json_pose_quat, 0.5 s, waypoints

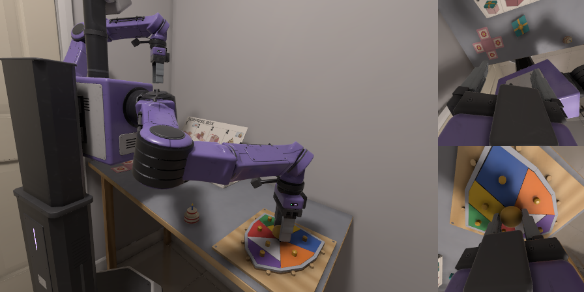R 145 -633 48, 0 0 -100, -90 -44 0, 47. L 295 -22 441, 0 0 -100, -61 -79 0, 94. Base. Camera -387 -677 399, 87 43 -24, 46 -88 8
{"right": {"position": [0.145, -0.633, 0.048], "rotation": [0.000, 0.850, -0.527, 0.002], "gripper": 0.047}, "left": {"position": [0.295, -0.022, 0.441], "rotation": [0.000, -0.946, 0.325, 0.000], "gripper": 0.094}, "base": [0.000, 0.000, 0.000]}

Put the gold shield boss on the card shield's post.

{"right": {"position": [0.145, -0.633, 0.035], "gripper": 0.036}}
